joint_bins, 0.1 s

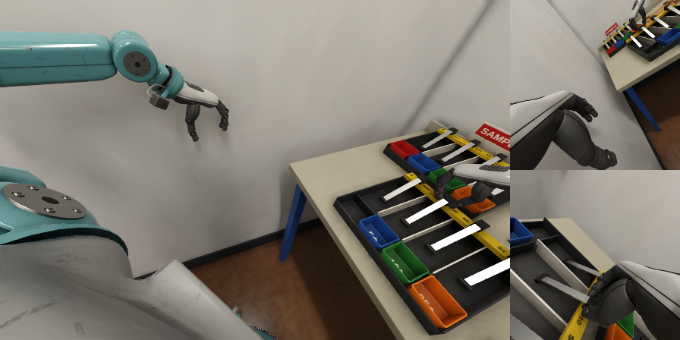R joints 88 23 -79 41 106 -62 -48, 666 -187 75, -1 -1 -100, 53 85 -2, 14, tips 15 30 124, 21 58 124, 4 58 124. L joints 34 106 -27 122 97 -46 9, 419 401 184, 1 0 -100, -95 30 -1, 69, tips 16 -5 124, 21 -88 125, 4 -89 126. Torso joints 291. Base. Camera 136 47 487, 56 40 -72, 58 -81 0

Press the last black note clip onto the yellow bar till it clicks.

128 129 128 130 128 128 129 0 128 128 128 128 128 128 128 128 128 128 128 128 128 128 128 128 183 128 128 128 128 128 128 128 128 128 128 128 128 128
